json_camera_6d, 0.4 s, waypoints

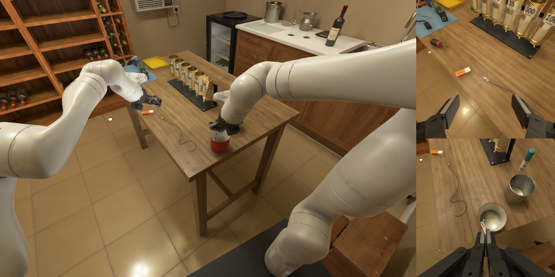R 53 -40 721, -16 27 95, 95 -22 22, 1. L -269 -161 861, 11 10 99, 98 13 -13, 85. Camera 650, 0 -71 -70
{"right": {"position": [0.053, -0.040, 0.721], "rotation": [-0.273, -0.937, 0.216, 0.948, -0.224, 0.225], "gripper": 0.001}, "left": {"position": [-0.269, -0.161, 0.861], "rotation": [0.137, -0.987, 0.084, 0.984, 0.126, -0.126], "gripper": 0.085}}

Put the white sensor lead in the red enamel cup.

{"right": {"position": [0.092, -0.038, 0.752], "rotation": [-0.277, -0.925, 0.261, 0.948, -0.220, 0.229], "gripper": 0.000}, "left": {"position": [-0.268, -0.161, 0.861], "rotation": [0.139, -0.987, 0.085, 0.984, 0.128, -0.124], "gripper": 0.085}}
